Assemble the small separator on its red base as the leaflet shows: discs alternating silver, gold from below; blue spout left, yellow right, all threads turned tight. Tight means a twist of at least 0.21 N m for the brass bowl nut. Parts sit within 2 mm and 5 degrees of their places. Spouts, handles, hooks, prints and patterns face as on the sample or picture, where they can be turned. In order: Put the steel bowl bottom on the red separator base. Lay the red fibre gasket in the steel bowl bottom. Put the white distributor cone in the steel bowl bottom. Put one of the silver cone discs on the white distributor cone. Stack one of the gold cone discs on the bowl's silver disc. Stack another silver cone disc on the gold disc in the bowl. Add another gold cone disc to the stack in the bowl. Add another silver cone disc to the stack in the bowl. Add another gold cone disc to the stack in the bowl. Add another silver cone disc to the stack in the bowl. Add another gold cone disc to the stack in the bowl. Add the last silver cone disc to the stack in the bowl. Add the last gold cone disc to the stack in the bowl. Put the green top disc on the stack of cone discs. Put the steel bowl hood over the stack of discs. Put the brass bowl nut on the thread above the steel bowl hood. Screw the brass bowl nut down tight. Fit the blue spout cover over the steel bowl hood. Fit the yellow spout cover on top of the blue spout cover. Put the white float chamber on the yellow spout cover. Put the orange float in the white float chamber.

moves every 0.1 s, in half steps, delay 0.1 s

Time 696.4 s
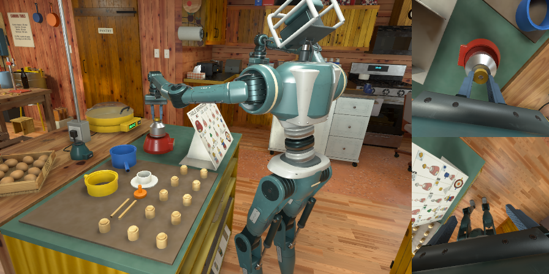C521 R572552597500600500583500556110e644510609 L437601566501600498400501503030e474555503

L501500499503614500500
L501500499501616499500
L501500499501614499500
L500500497501614499500
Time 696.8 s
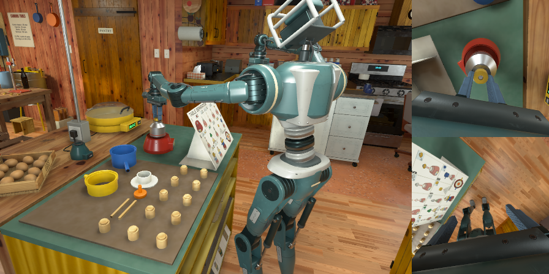C521 R572552597500600500583500556110e644510609 L437601566501600498433502574030e473554502

L499500499501616499500
L499500499501614499500
L499500499501616499500
L499500499503614500500
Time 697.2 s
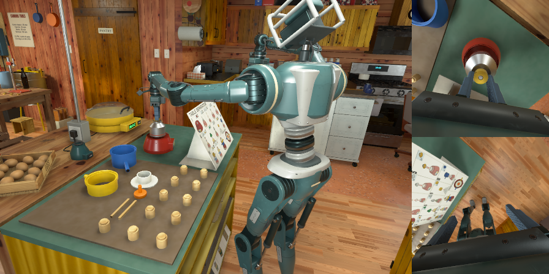C521 R572552596500600500583500556110e644510609 L437601566501600498508502600030e473552502

L497500500501614499500
L497500500501614499500
L496500502501616499500
L497500503503614497500
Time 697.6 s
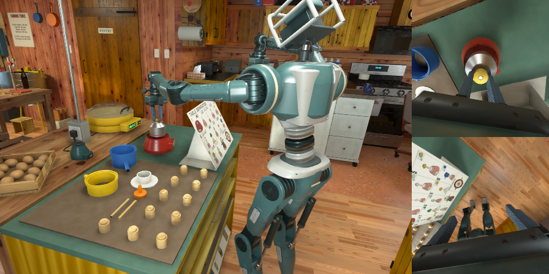C521 R572552596500600500583500556110e644510609 L437601565500600497578502562030e473551501

L497500503503614497500
L499500504503614497500
L499500504503616497500
L499500504503614497500
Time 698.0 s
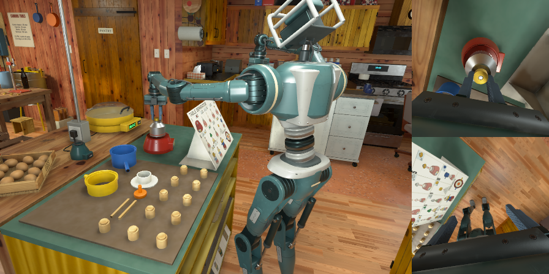C521 R572552596500600500583500556110e644510609 L436601565500600497599499485030e472550501

L502500504503616497500
L502500504501614499500
L502500504501616499500
L502500504500614497500
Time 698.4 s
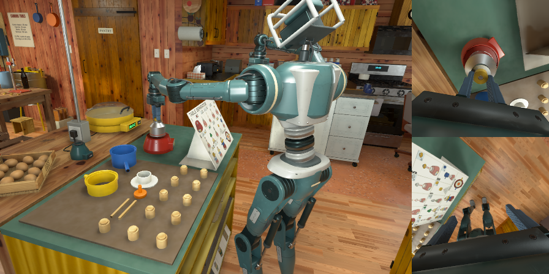C521 R571552596500600500583500556110e644510609 L436601566500600498556498417030e472549501

L502500504500614497500
L503500503500616497500
L503500503500614497500
L504500501501614499500
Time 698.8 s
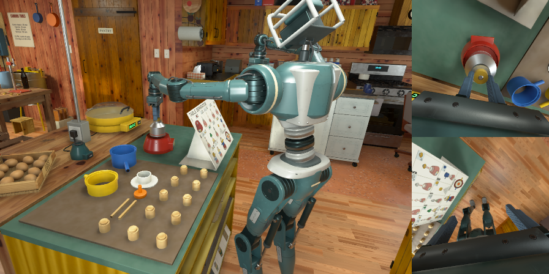C521 R571552597500600500583500556110e644510609 L436601566500600498478498402030e473549502

L504500501501606499500
L503500500500570497500
L501500501
hold
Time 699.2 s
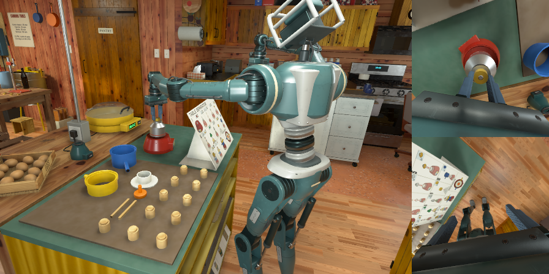C521 R571552596500600500583500556110e644510609 L436601566500600498426499433030e472548502

L500500500500500500500
L500500500500500500510
hold
hold
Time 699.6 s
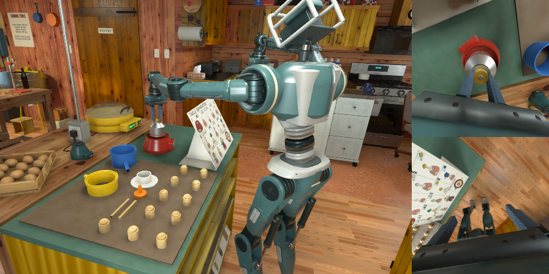C521 R572552596500600500583500556110e644510609 L436601566501600498426499433034e473548502

L500500500
L500500500500492500500
L500500500500456500500
L499500499499414501500
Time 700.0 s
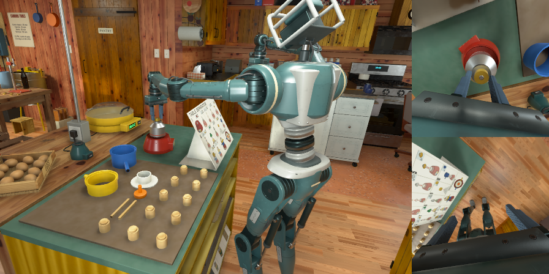C521 R572552597500600500583500556110e644510609 L436601567501600498429499429040e473548502

L499500499499392501500
L499500499499388501500
L500500497499388501500
L500500497499388501500
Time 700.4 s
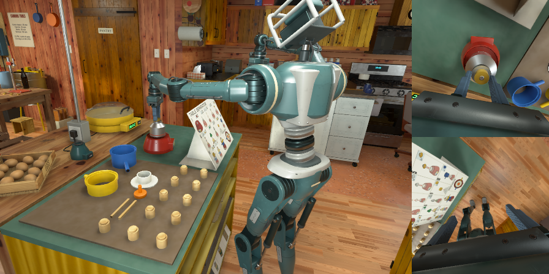C521 R572552597500600500583500556110e644510609 L436601566501600498498498400040e473549502

L500500497500388503500
L499500499500386503500
L499500499499386501500
L501500499499386501500
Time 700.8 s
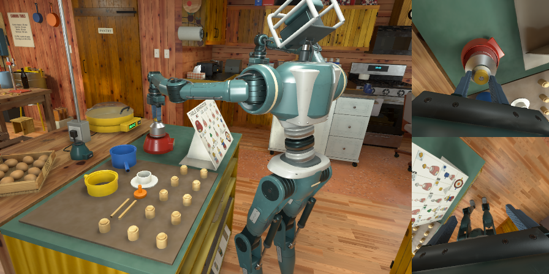C521 R572552596500600500583500556110e644510609 L436601566500600498571499429040e472549501

L501502499499388501500e501510499
L501500499500388500500
L501500499500388500500
L503500500499388501500
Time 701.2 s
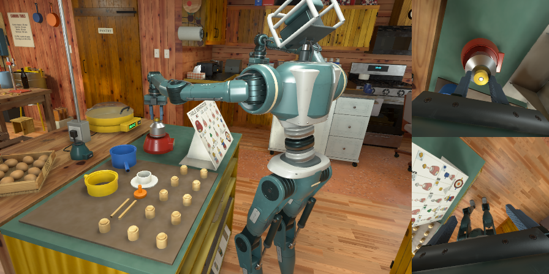C521 R571552596500600500583500556110e644510609 L436601566501600498600499502040e473551501

L503500500499386501500
L501500501499386501500
L500500500499386501500
L501500501499388501500
